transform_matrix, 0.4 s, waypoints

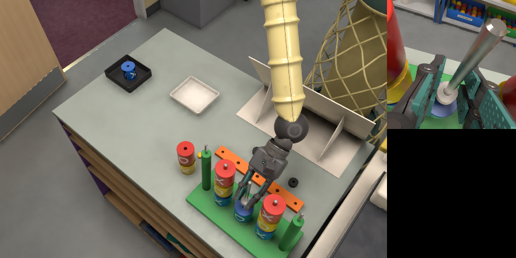R 1009 -143 152, 73 -13 -67, -18 -98 0, 26. Camera 1402 -37 1045, -48 -32 -82, -52 85 -3
matrix: 0.660 -0.179 0.730 1.009 -0.119 -0.984 -0.134 -0.143 0.742 0.002 -0.670 0.152; gripper: 0.026

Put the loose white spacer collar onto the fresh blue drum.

matrix: 0.654 -0.174 0.736 1.009 -0.112 -0.985 -0.133 -0.143 0.748 0.004 -0.664 0.120; gripper: 0.000
